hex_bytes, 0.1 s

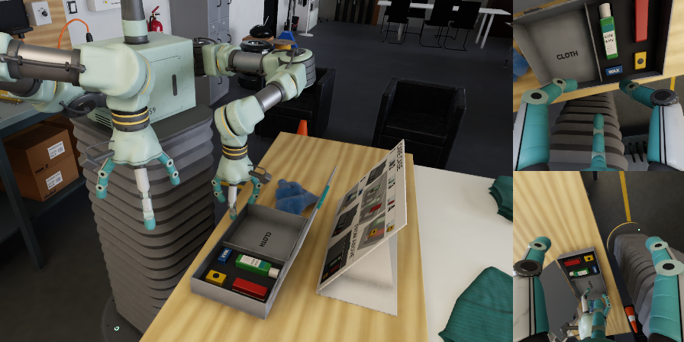R -202 407 576, 0 100 1, -40 -1 92, 142, tips 0 -82 147, 71 41 147, -71 41 147. L -33 559 771, 1 100 3, -7 4 -100, 70, tips 0 43 147, 38 -22 147, -37 -21 147. Base. Camera 737, 2 51 86, 100 -4 0

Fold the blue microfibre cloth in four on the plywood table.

7DF8197F480580680000080080080080080080080080080080E7E07FE7F87FD800815800800800800800800800800800786935861
